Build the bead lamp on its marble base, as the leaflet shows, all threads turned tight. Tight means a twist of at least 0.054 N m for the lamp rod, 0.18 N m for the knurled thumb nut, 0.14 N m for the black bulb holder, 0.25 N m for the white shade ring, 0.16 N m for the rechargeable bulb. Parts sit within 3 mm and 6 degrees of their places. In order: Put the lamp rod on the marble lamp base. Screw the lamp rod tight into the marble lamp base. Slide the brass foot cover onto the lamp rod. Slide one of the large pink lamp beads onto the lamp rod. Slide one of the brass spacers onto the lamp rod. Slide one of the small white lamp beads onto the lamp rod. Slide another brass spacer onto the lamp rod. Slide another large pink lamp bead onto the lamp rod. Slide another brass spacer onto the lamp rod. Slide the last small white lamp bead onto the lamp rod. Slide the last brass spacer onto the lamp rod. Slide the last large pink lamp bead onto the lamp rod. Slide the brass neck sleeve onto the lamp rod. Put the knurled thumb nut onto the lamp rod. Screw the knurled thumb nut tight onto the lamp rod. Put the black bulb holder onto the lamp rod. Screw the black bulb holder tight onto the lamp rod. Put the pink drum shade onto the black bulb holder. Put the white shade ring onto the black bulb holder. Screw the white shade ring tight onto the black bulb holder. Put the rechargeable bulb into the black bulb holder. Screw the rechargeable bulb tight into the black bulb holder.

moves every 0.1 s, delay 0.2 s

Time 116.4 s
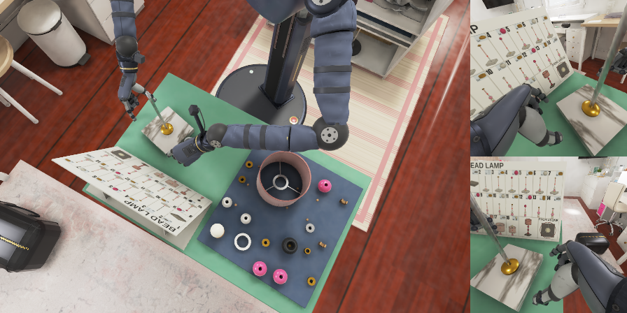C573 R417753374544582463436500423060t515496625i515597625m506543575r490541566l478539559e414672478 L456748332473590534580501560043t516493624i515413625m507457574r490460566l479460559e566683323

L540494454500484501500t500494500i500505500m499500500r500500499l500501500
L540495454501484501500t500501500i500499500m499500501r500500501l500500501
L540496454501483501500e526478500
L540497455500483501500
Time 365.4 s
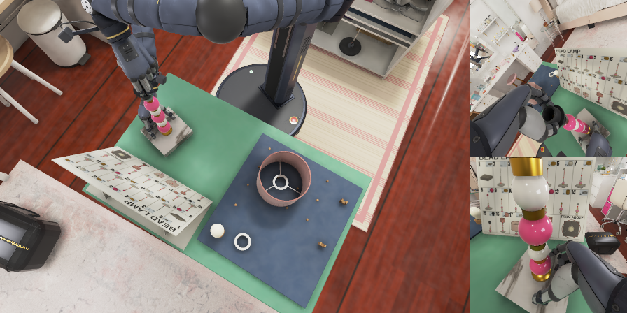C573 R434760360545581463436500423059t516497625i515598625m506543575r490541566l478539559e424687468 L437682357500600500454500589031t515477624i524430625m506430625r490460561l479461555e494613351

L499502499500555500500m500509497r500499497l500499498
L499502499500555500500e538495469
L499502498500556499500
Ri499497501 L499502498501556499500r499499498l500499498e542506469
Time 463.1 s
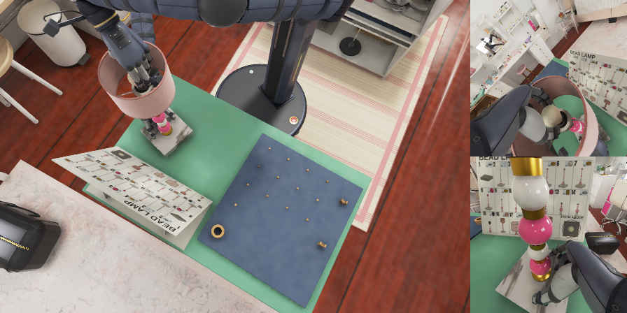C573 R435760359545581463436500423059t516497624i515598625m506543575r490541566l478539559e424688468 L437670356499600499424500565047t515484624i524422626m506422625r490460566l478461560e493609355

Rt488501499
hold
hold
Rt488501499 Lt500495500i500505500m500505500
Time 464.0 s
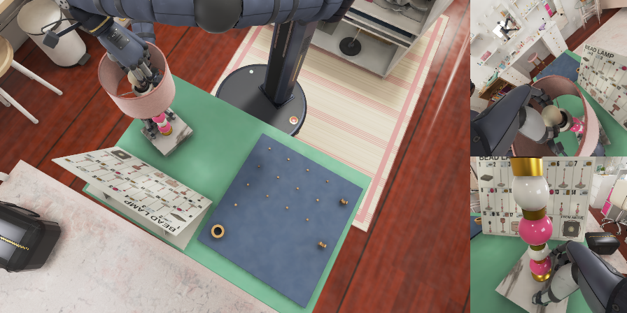C573 R435760359545581463436500423059t516496624i515597625m506543575r490541566l478539559e424687468 L438670357500600499417500555041t515482625i524426626m506426626r490460566l478461560e492612356

L499503499500525500500t501478495i499510498m500510497
L499502499500546500500r500500497
L499502499500556500500t501479495i499511498m500510497r500500497l501499497
L499502499500558500500m500511497
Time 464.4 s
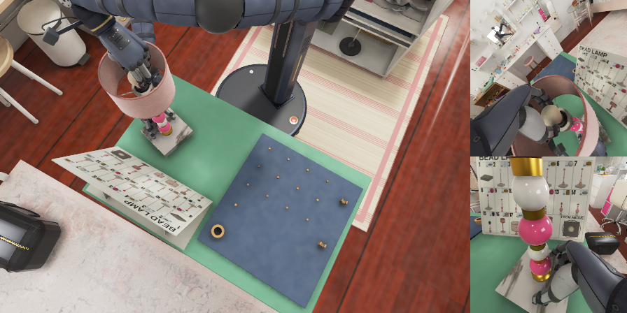C573 R435760359545581463436500423059t516496624i515597625m506543575r490541566l478539559e424688468 L437670357500600500426500568038t516480624i524427626m506427625r490460563l479461557e494610354

L499502499500559500500r500500497
L499502498500559500500t500479495r500499497l500500498e539492468
L499502498500559500500
L499502499500558500500m500510497r500499498l500500498e544505465
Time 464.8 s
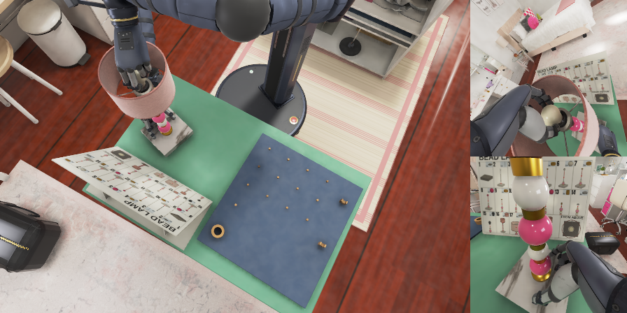C573 R435760359545581463436500423059t516496625i515598625m506543575r490541566l478539559e424687468 L437671357500600500502500600038t516480624i524428626m506427625r490460560l479460554e506604343

L499502499501557500500
L499502498501556500500e540517470
L499503498501551501500r500499499l500499499
L499502498501545501500
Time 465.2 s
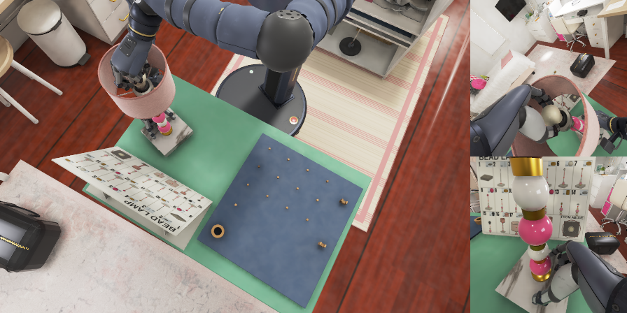C573 R435760359545581463436500423059t516496624i515597625m506543575r490541566l478539559e424688468 L438671357501600500584499555038t516480624i524428626m506427625r490459557l479460552e527608326

L499502498501542500500
L498502498501541500500r499499499l500499499
L498502498501540500500
L498502498501541500500
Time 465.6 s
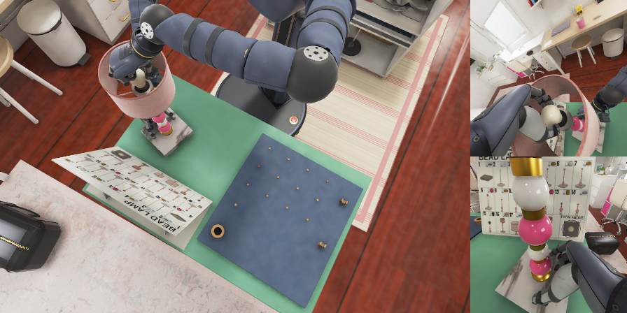C573 R435760359545581463436500423059t516496624i515597625m506543575r490541566l478539559e424688468 L438671357501600499600499498038t516480624i524428626m506427625r490458557l478459551e533616321

L498503498501543500500
Ri499498501 L498503498501546500500
L499503498500551500500
Ri499498500 L498503499500556500500e457512519
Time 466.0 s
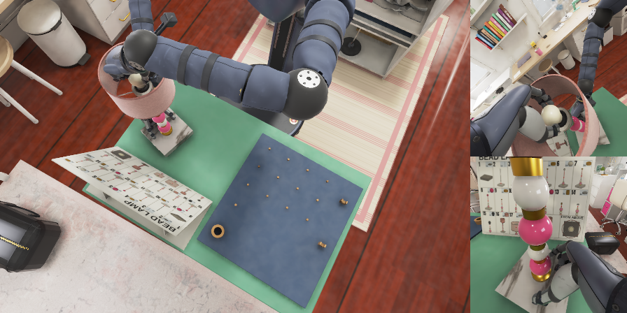C573 R435760359545581463436500423059t516496624i515597625m506543575r490541566l478539559e424688468 L438671357500600500576500435038t516480624i524428626m506427625r489457556l478458551e528630319

L498503499500558500500
L498503499500558499500
L498502499500550499500
L498502499500538499500e467493530
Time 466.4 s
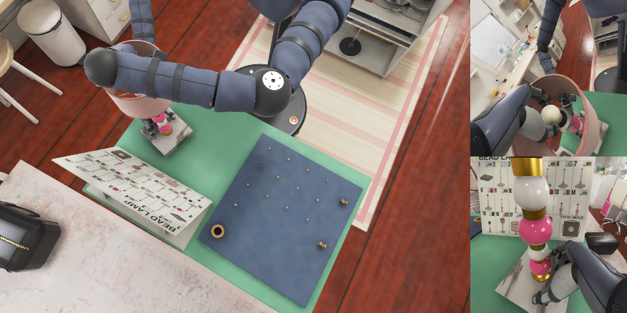C573 R435760359545581462436500423059t516496624i515597626m506543575r490541566l478539559e424688468 L438671357499600500515500401038t516480624i524428626m506427625r489457556l478458551e514634325

L499502499499529499500
L499502499498527500500e480490522
L499503499499523500500e485484519
L499502499499513499500
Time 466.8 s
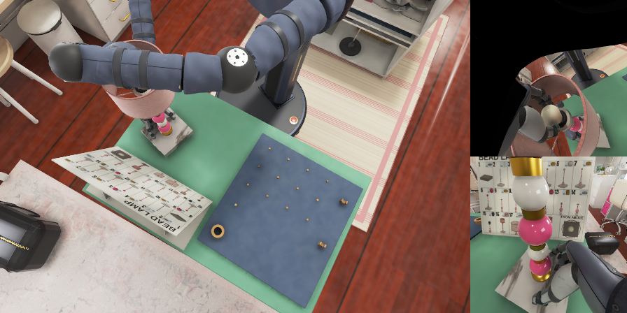C573 R435760359545581463436500423059t516496624i515597625m506543575r490541566l478539559e424688468 L438671357500600501456501410038t516480624i524428626m506427625r489457556l478458551e500634337

hold
hold
hold
hold
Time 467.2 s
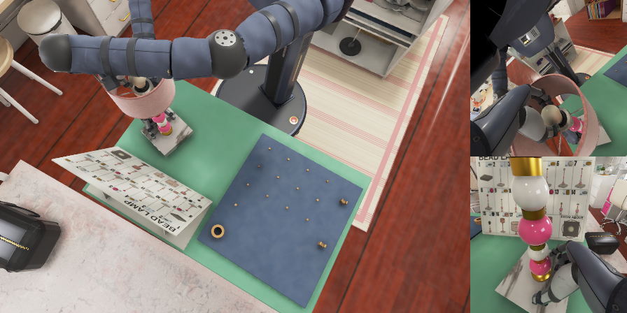C573 R435760359545581463436500423059t516496624i515597625m506543575r490541566l478539559e424688468 L438671357500600500438500422038t516480624i524428626m506427625r489457556l478458551e496630342

Lt500488498i499506499m500506499
L498502499500499500500t500498500i500501500m500501500
Lt500501500i500499500m500499500
L499502499500495500500t500502500i500498500m500498500
L499503499500475500500t500503500i500497500m500497500
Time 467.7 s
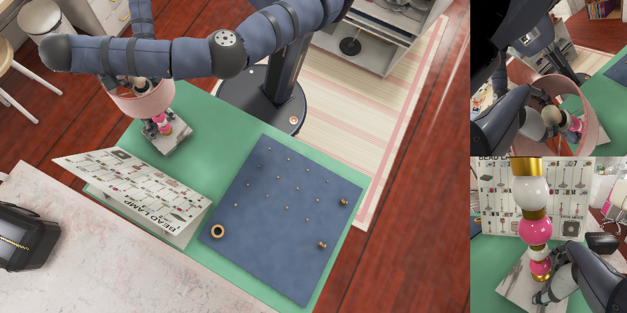C573 R435760359545581463436500423059t516496624i515597625m506543575r490541566l478539559e424688468 L438671357500600500439500421039t516481624i524427626m506426626r489457556l478458551e495630342

L499503498500454500500t500503500i500497500m500497500e535496465
L500502497501443500500
Ri498499501 L500501498501441500500t500501500i499497500r500502503l500501501
L499501499501440501500i499499500r500502506l501502505e552487469
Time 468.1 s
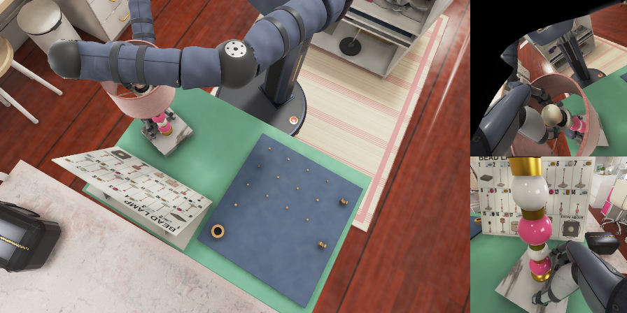C573 R435760359545581462436500423059t516496624i515597625m506543575r490541566l478539559e424688468 L437672357500600499469499405045t516484624i525424626m506423626r489457556l478458551e503630335

L498501500501441501500t500499500r500500505l501502504
L499501500501446501500r500500503l501501506
Ri499500499 L499502499501452501500r500500502e532471495
L499502499501456501500r500500502l500501504
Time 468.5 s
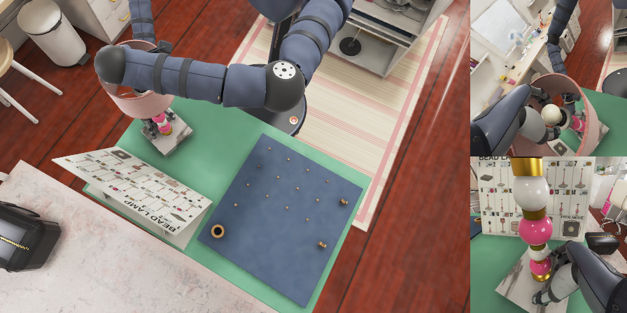C573 R435760359545581463436500423059t516496625i515597626m506543575r490541566l478539559e424688468 L438671357501600499561499421047t515485624i524422626m506422626r490459561l478460555e528623320

L498502500500459501500r500500502l500500502e513454513
Ri499499499 L498502500500462500500r500500502
L499501499500463500500e498452527
L499502499500463500500r500500501
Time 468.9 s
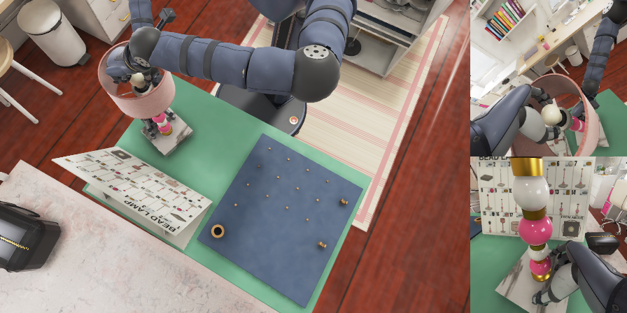C573 R435760359545581463436500423059t516496624i515597625m506543575r490541566l478539559e424687468 L438671357500600500594500466047t516484624i524422626m506422626r490459563l478461559e534611322

L499501499500463500500r500501501e490472523
L498502499500462500500e486493511
L498502499500454500500r500501501e477496514
Ri499498501 L498502499501445500500
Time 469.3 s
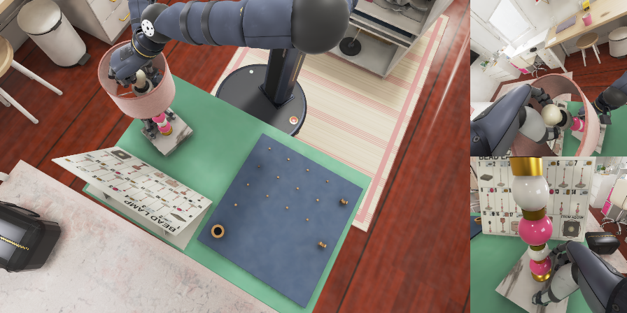C573 R435760359545581463436500423059t516497625i515598624m506543575r490541566l478539559e424687468 L438671357500600500598500519047t516484624i524422626m506422626r490459565l478461559e531594333

L497502500500441500500
L497502501500441500500e457512522
L498503500500441499500e457528513
L500504497501440499500
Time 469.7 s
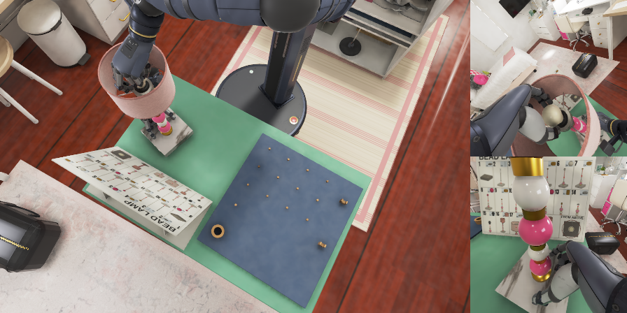C573 R435760359545581463436500423059t516496624i515598625m506543575r490541566l478539559e424687468 L438671356499600500559500581047t516484624i524422626m506422626r490460566l478461559e519592342

L500503499501440499500
L499502501501441499500
L498503501501441499500t500499500
L498503500501445499500e476530512
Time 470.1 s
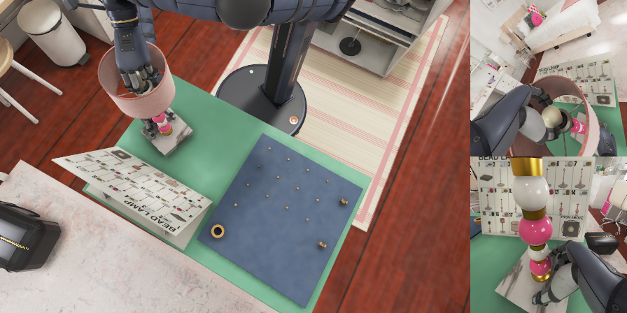C573 R435760359545581462436500423059t516496624i515597625m506543575r490541566l478539559e424688468 L438671356498600500475500597048t515485624i524422626m506422626r490460566l478461559e502602350

Rt488501498 L499503499501466499500
L500503498501488499500
L500502499500498500500
hold
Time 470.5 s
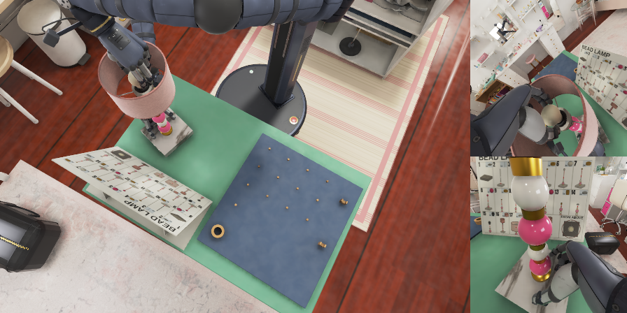C573 R435760359545581462436500423060t516496624i515597625m506543575r490541566l478539559e424688468 L437671357500600500417500556047t515484624i524422626m506422626r490460566l478461559e492612355

Rt488502500
Rt488503500
hold
Lt500495500i500506500m500506500
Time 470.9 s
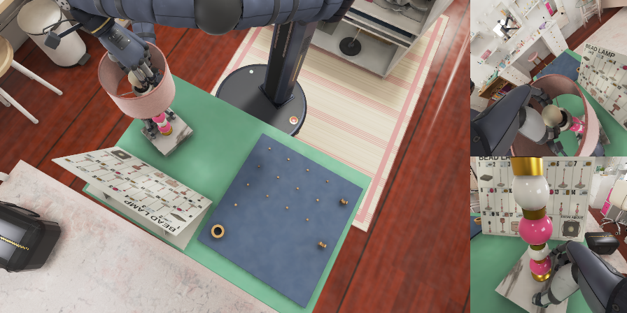C573 R435760359545581462436500423060t516496624i515597625m506543575r490541566l478539559e424688468 L438671357499600500416500554047t515484624i524422626m506422626r490460566l478461559e492612355

Rt487503499
L499502498500501499500t500495500i500506500m500506500
Rt487504499 Lt500499499i500502499m500501499
Ri499498501 L498503499500501500500t500487498i499507499m500506498r500500499l501500499
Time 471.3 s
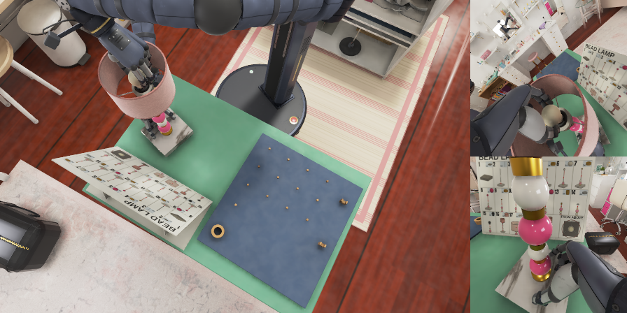C573 R435760359545581463436500423059t516496624i515597625m506543575r490541566l478539559e424688468 L438671357499600500416500555041t515482625i524426626m506426626r490460566l478461559e492612355

Lt502475494i499512497m499511496r500500497l501500497
L499502499501501500500t502467491i498516496m499515495
Lt502469491i498516496r500500497
L499501498500514500500t502468490i498517496m500515495r500500497l501500498
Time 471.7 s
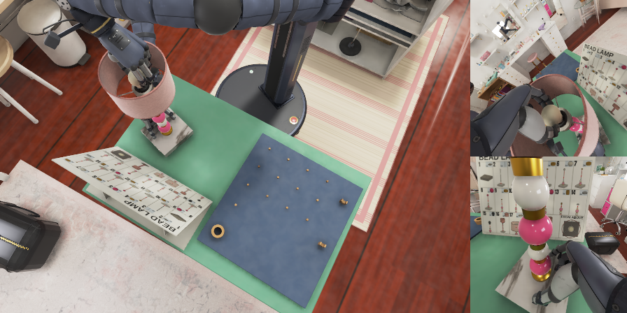C573 R435760360545581462436500423059t516497624i515597626m506543575r490541566l478539559e424688468 L438671357500600499417500556038t516480624i524427626m506427625r490460565l479461558e492612355

L499501498500536500500l501499498
Rt486505499i498498499 L499502499500551500500r500500497l500499498
L499502498500556500500t502469490r500499497l500500498e527479480
L499502498500557500500
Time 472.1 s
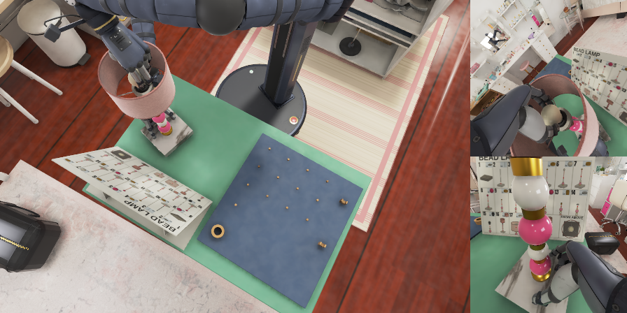C573 R435760360545581462436500423059t516496624i515597626m506543575r490541566l478539559e424688468 L437671357500600500433500574037t516479624i524428626m506428625r490460561l479460555e495610353

Rt487505500 L499502498500557500500r500499498l500499498
Rt487506500 L499501498500557500500e539493469
Ri499497501 L499502498500557500500
L499502499500557500500r500499498l500499498e543507466
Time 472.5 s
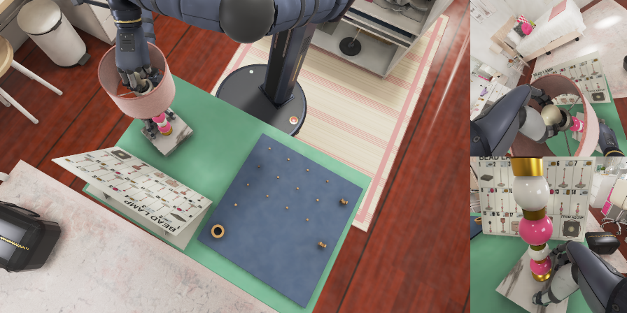C573 R435760359545581463436500423059t516497625i515598625m506543575r490541566l478539559e424687468 L438672357500600500521500598036t516479624i524428626m506428625r490459558l478459553e512603339

L498502499501557500500
Rt487505499 L498502498501554500500e537518472
Ri500497500 L499502498501548500500r500498499
L498501499501544500500
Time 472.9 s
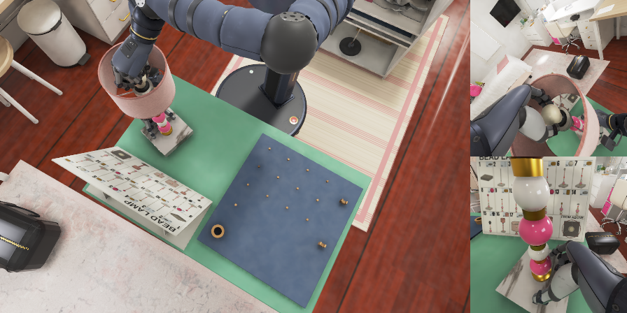C573 R435759359545581463436500423059t516497625i515598625m506543575r490541566l478539559e424687468 L438672357501600500582500557036t516479624i524428626m506428625r490458556l478458551e524607328

Rt487505499 L498501498501541500500
L498502498501539500500e508520490
Ri499497501 L498502499501538500500
L498501499501540500500e493522496
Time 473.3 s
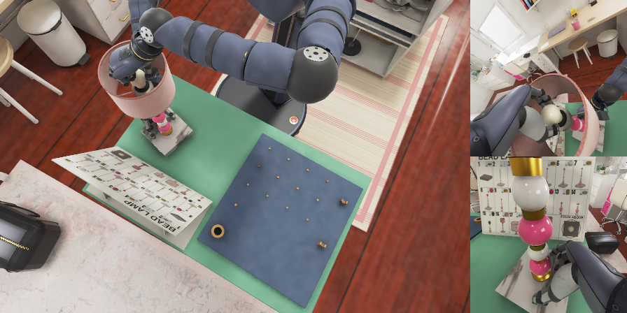C573 R435760359545581463436500423059t516496625i515598625m506543575r490541566l478539559e424688468 L438672357501600500599499487036t516479624i524428626m506428625r490457555l478458550e534618320

L499502498501543500500
L498502499500546500500
L498502499500551500500
Rt487505499 L498502499500555500500e457513519
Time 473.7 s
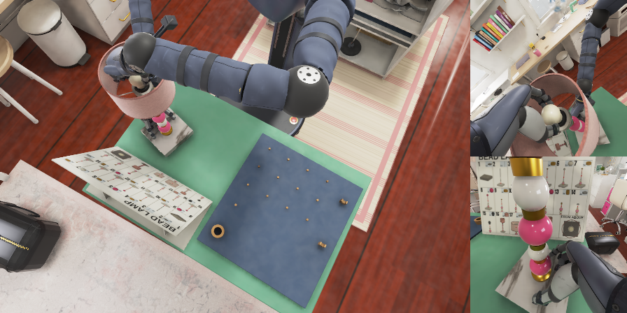C573 R435760359545581463436500423059t516496625i515597625m506543575r490541566l478539559e424688468 L438672357501600500579500439036t516479624i524427626m506428625r490457555l478458550e531626318

L499502499500557500500
Ri499497501 L499502499500558500500
Rt487505499 L499502499500558500500e448497540
L499501499499551499500
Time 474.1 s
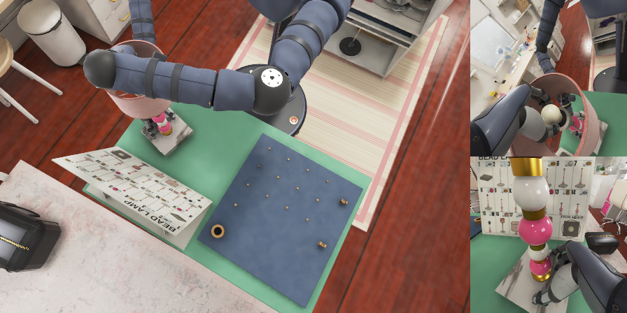C573 R435760359545581463436500423059t516496624i515597625m506543575r490541566l478539559e424688468 L438672357500600500513500401036t516479624i524428626m506428625r490457555l478458550e514633325

L499501499499530499500
Lt497469490i498518495
Ri499497500
Rt487506500 Lt494469490
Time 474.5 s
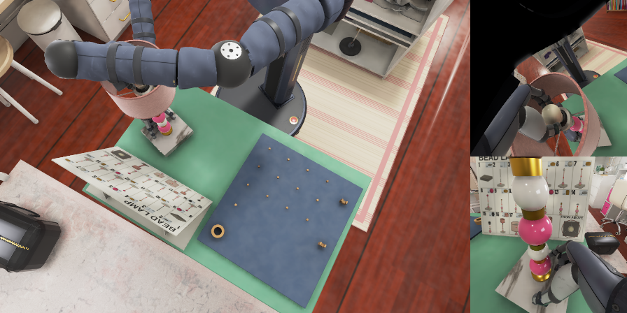C573 R435760360545581462436500423059t516496624i515597626m506543575r490541566l478539559e424688468 L437672357500600501449501414036t521479624i523427626m505429625r490457555l478458550e498633339

hold
Lt493469490
Lt495478494i499513497m501510497
Rt487506499i499497500 Lt499493499i500504499m500503499
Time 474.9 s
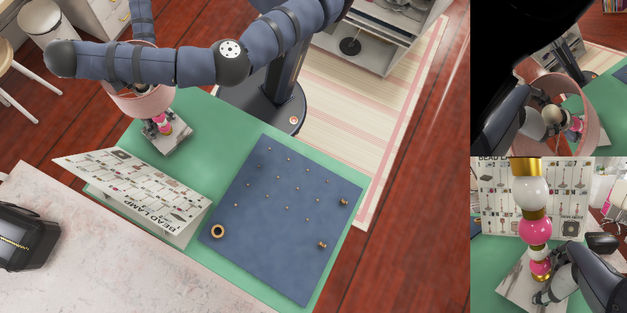C573 R435760359545581462436500423059t516496625i515597626m506543575r490541566l478539559e424688468 L437672357500600501448501415036t520479624i523427626m505429625r490457555l478458550e497633340

Lt501501500i500499500m500499500
Lt501502500i500498500m500498500
L499501498500495500500t500503500i500497500m500497500
L499502498499474500500t500504500i500496500m500496500
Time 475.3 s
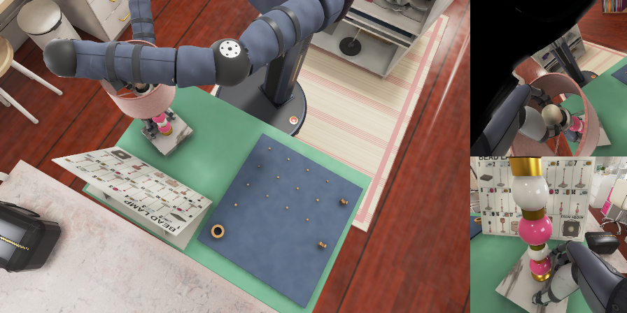C573 R435760359545581463436500423059t516497624i515598625m506543575r490541566l478539559e424688468 L437672357500600500448500415040t520481625i523426626m505427626r490457555l478458550e497633340

L499503498500454500500t498503500i500496500m501495500r500501502l500501501e538499465
L500502498501445500500t497502500i500499500m501497500r500502506l501502505
Ri499496501 L500501499501443500500t496500500r500504506l501503505e550493466
L499501500501443501500r500502506l501501506
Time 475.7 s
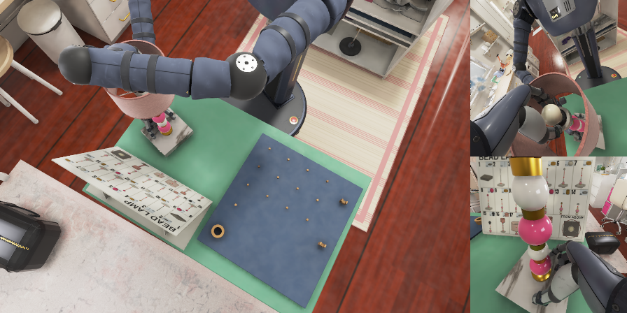C573 R435760359545581463436500423059t516497624i515598625m506543575r490541566l478539559e424687468 L437672356500600499490499400048t519485625i523421626m505422626r490457556l478459551e505633332

Rt487507500 L498502500501444501500t498499500r500500504
L498502499501449501500r500499503l500500503e538475488
L499502499501453501500r500500502
L499501500500456501500r500500502e519463503
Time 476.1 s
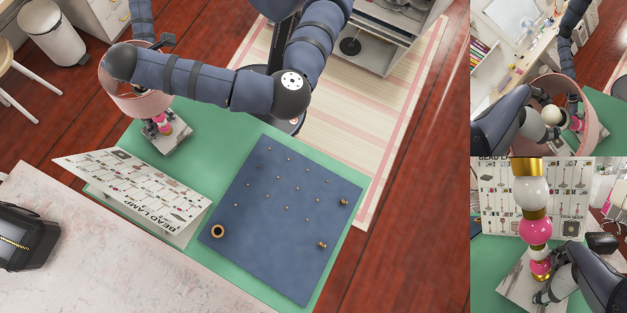C573 R435760359545581463436500423059t516497625i515598625m506543575r490541566l478539559e424687468 L438672356501600499572499431048t515485625i523422626m506422626r490459564l479460558e529627319

L499502500500459501500l500500501
Ri499496501 L498502499500461501500
L498502499501472500500e500475510
Rt487506499 L498501499501488500500
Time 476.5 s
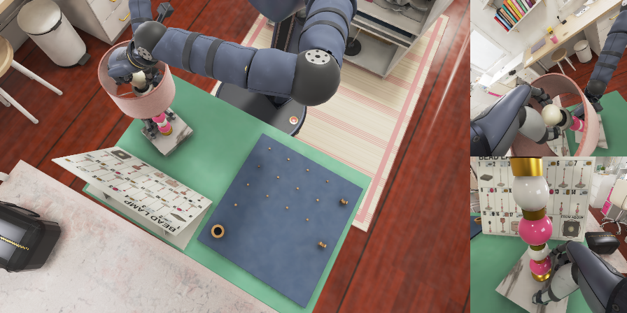C573 R435760360545581463436500423059t516497625i515598625m506543575r490541566l478539559e424687468 L438672357500600499599500486047t515484625i523422626m506422626r490460566l479461559e534612321

hold
Rt487505499
Lt500498500i500502500m500502500
Ri499496500 Lt500495500i500506500m500506500
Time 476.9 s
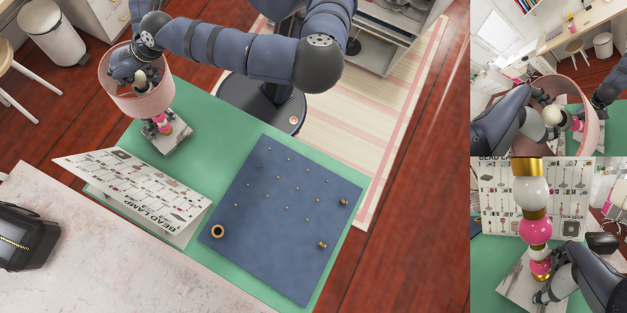C573 R435760359545581463436500423059t516497625i515597626m506543575r490541566l478539559e424687468 L438671357500600500600500496047t515484625i523422626m506422626r490459566l479461559e534609323

L498503499
L498503499500501500500t500495500i500506500m500506500
Lt500498499i500502499m500502499
Lt501485497i500507498m500506498r500500498l500500499
Ri499495501 L499503499500501499500t502473493i499513497m500511496r500500497l501500497
